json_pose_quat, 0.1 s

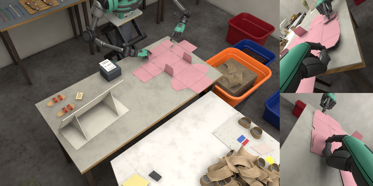R 362 -116 -4, 10 33 -94, 26 90 34, 0, tips 33 78 95, 29 109 122, 5 40 64, -10 37 59, -22 38 54. L 370 233 15, 5 -21 -98, -24 95 -22, 0, tips 33 -78 95, 27 -100 124, 5 -40 64, -10 -38 58, -22 -38 54. Base. Camera 1416 -1198 1341, -47 45 -76, 69 72 1
{"right": {"position": [0.362, -0.116, -0.004], "rotation": [0.028, 0.140, 0.975, 0.171], "gripper": 0.000, "thumb": [0.033, 0.078, 0.095], "index": [0.029, 0.109, 0.122], "middle": [0.005, 0.040, 0.064], "ring": [-0.010, 0.037, 0.059], "little": [-0.022, 0.038, 0.054]}, "left": {"position": [0.370, 0.233, 0.015], "rotation": [0.012, -0.121, 0.987, -0.108], "gripper": 0.000, "thumb": [0.033, -0.078, 0.095], "index": [0.027, -0.100, 0.124], "middle": [0.005, -0.040, 0.064], "ring": [-0.010, -0.038, 0.058], "little": [-0.022, -0.038, 0.054]}, "base": [0.000, 0.000, 0.000]}

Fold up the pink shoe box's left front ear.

{"right": {"position": [0.361, -0.116, -0.013], "rotation": [0.025, 0.139, 0.978, 0.150], "index": [0.029, 0.100, 0.125]}, "left": {"position": [0.370, 0.217, 0.016], "rotation": [0.020, -0.119, 0.976, -0.179], "thumb": [0.033, -0.079, 0.094], "index": [0.031, -0.117, 0.118], "ring": [-0.010, -0.038, 0.059]}}
